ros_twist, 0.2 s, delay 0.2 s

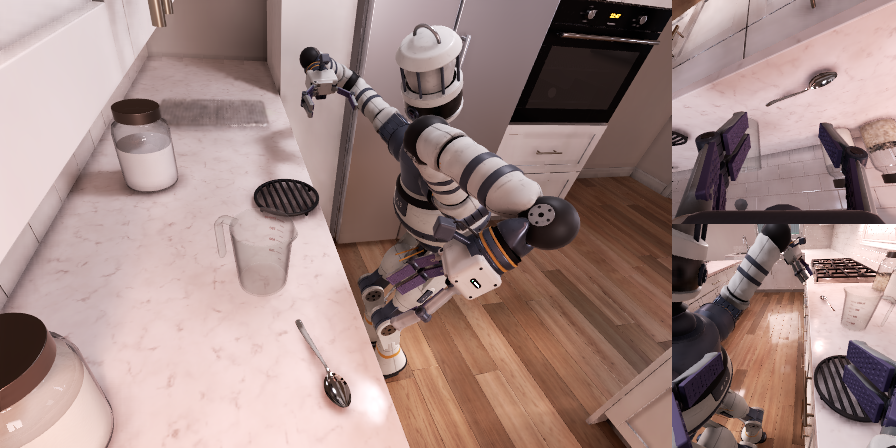R 298 -113 216, -13 93 -34, 99 12 -5, 120. L 338 512 150, 62 -20 -76, 39 92 8, 76. Camera 574 834 572, -26 -75 -61, -96 25 11

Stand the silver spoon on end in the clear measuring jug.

right_twist: {linear: {x: 0.000, y: 0.000, z: 0.000}, angular: {x: 0.00, y: 0.00, z: 0.00}}
right_gripper: {position: 0.120}
left_twist: {linear: {x: 0.150, y: 0.075, z: -0.075}, angular: {x: -0.03, y: 0.24, z: -0.52}}
left_gripper: {position: 0.067}
